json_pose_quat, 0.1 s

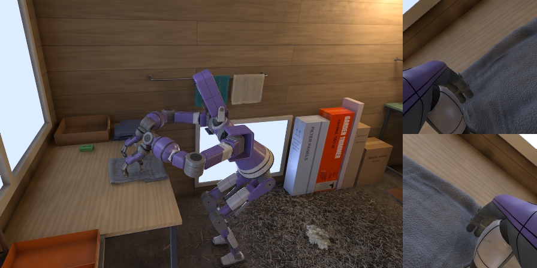R 643 -84 38, 0 0 -100, 100 0 0, 56, tips 15 11 124, 21 82 125, 4 82 125, -13 83 122. L 644 110 39, 0 0 -100, -100 0 0, 55, tips 15 -12 124, 21 -82 126, 4 -82 126, -12 -83 121. Base. Camera 655 1433 837, -26 -88 -40, -96 27 2
{"right": {"position": [0.643, -0.084, 0.038], "rotation": [0.001, 0.707, 0.707, 0.001], "gripper": 0.056, "thumb": [0.015, 0.011, 0.124], "index": [0.021, 0.082, 0.125], "middle": [0.004, 0.082, 0.125], "ring": [-0.013, 0.083, 0.122]}, "left": {"position": [0.644, 0.110, 0.039], "rotation": [0.000, 0.706, -0.708, -0.001], "gripper": 0.055, "thumb": [0.015, -0.012, 0.124], "index": [0.021, -0.082, 0.126], "middle": [0.004, -0.082, 0.126], "ring": [-0.012, -0.083, 0.121]}, "base": [0.000, 0.000, 0.000]}

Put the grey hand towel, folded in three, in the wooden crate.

{"right": {"position": [0.644, -0.084, 0.030], "rotation": [0.001, 0.708, 0.707, 0.001]}, "left": {"position": [0.644, 0.110, 0.030], "rotation": [0.001, 0.706, -0.708, -0.001], "gripper": 0.056, "thumb": [0.015, -0.011, 0.124]}}
